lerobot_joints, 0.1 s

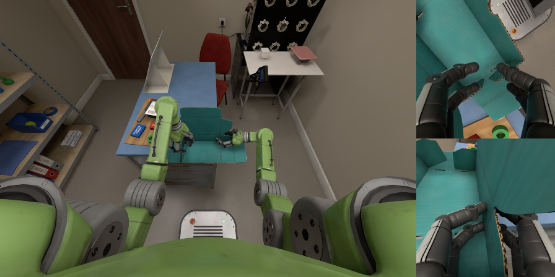R joints 12 2 31 52 101 -107 20, 547 -59 869, 19 90 -39, 98 -14 16, 0, tips 18 -3 141, 18 9 144, -18 5 143, -18 -8 143. L joints -6 -23 86 48 74 -154 38, 452 120 947, -9 -13 -99, -79 61 -1, 25, tips 18 23 145, 18 -18 144, -18 -18 144, -18 44 147. Torso joints 731. Base. Head 0 57. Camera 99 1 1565, 54 0 -84, 0 -100 0
{"right_j1.pos": 11.9, "right_j2.pos": 1.8, "right_j3.pos": 31.1, "right_j4.pos": 52.3, "right_j5.pos": 101.1, "right_j6.pos": -106.6, "right_j7.pos": 19.7, "right_grip.pos": 0, "right_thumb_x.pos": 18.2, "right_thumb_y.pos": -2.9, "right_thumb_z.pos": 141.0, "right_index_x.pos": 18.4, "right_index_y.pos": 9.1, "right_index_z.pos": 144.1, "right_middle_x.pos": -18.4, "right_middle_y.pos": 5.1, "right_middle_z.pos": 142.5, "right_ring_x.pos": -18.4, "right_ring_y.pos": -7.9, "right_ring_z.pos": 142.8, "left_j1.pos": -6.5, "left_j2.pos": -23.2, "left_j3.pos": 86.0, "left_j4.pos": 48.4, "left_j5.pos": 74.4, "left_j6.pos": -154.2, "left_j7.pos": 37.8, "left_grip.pos": 20, "left_thumb_x.pos": 18.3, "left_thumb_y.pos": 23.3, "left_thumb_z.pos": 145.1, "left_index_x.pos": 18.4, "left_index_y.pos": -17.8, "left_index_z.pos": 144.2, "left_middle_x.pos": -18.4, "left_middle_y.pos": -18.3, "left_middle_z.pos": 144.2, "left_ring_x.pos": -18.4, "left_ring_y.pos": 44.2, "left_ring_z.pos": 146.7, "t1.pos": 731.2, "forward.pos": 0.0, "left.pos": 0.0, "turn_left.pos": 0.0, "pan.pos": 0.1, "tilt.pos": 57.2}

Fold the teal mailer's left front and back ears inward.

{"right_j1.pos": 11.9, "right_j2.pos": 2.3, "right_j3.pos": 30.1, "right_j4.pos": 51.6, "right_j5.pos": 100.6, "right_j6.pos": -106.0, "right_j7.pos": 18.3, "right_grip.pos": 0, "right_thumb_x.pos": 18.2, "right_thumb_y.pos": 14.9, "right_thumb_z.pos": 129.3, "right_index_x.pos": 18.4, "right_index_y.pos": -28.6, "right_index_z.pos": 116.4, "right_middle_x.pos": -18.4, "right_middle_y.pos": -28.0, "right_middle_z.pos": 117.5, "right_ring_x.pos": -18.4, "right_ring_y.pos": 28.4, "right_ring_z.pos": 117.4, "left_j1.pos": -7.8, "left_j2.pos": -20.8, "left_j3.pos": 84.5, "left_j4.pos": 47.9, "left_j5.pos": 74.0, "left_j6.pos": -157.4, "left_j7.pos": 31.5, "left_grip.pos": 27, "left_thumb_x.pos": 18.3, "left_thumb_y.pos": 25.8, "left_thumb_z.pos": 147.1, "left_index_x.pos": 18.4, "left_index_y.pos": -25.1, "left_index_z.pos": 146.4, "left_middle_x.pos": -18.4, "left_middle_y.pos": -25.3, "left_middle_z.pos": 146.5, "left_ring_x.pos": -18.4, "left_ring_y.pos": 43.1, "left_ring_z.pos": 146.7, "t1.pos": 730.6, "forward.pos": 0.0, "left.pos": 0.0, "turn_left.pos": 0.0, "pan.pos": 0.1, "tilt.pos": 57.2}
